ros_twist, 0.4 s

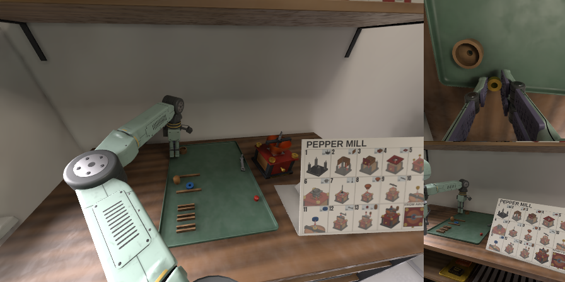R 793 227 45, -4 12 -99, -96 -29 0, 20. Base. Camera 245 5 495, 82 5 -57, 6 -100 0

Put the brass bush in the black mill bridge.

twist: {linear: {x: -0.007, y: -0.156, z: 0.109}, angular: {x: 0.00, y: -0.01, z: -0.33}}
gripper: {position: 0.014}
cmd_vel: {linear: {x: 0.000, y: 0.000}, angular: {z: 0.000}}
